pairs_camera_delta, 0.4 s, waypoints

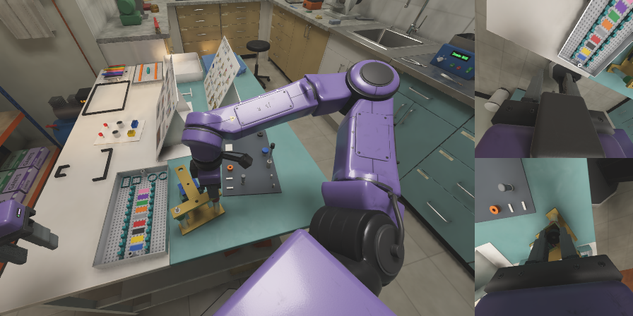R -67 88 531, 0 66 75, 9 75 -66, 25. L -402 180 374, 0 66 75, 86 -39 34, 42. Base. Head -40 49. Camera 601, 0 -66 -75

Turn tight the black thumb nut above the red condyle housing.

R: position x=+0 y=+0 z=+0 rotation rx=+0.0 ry=-3.9 rz=-4.5 grip=+10 | L: position x=+0 y=+0 z=+0 rotation rx=+0.1 ry=+0.0 rz=+0.0 | base forward=+0 left=+0 turn_left=+0.0 | head pan=+0.1 tilt=+0.0
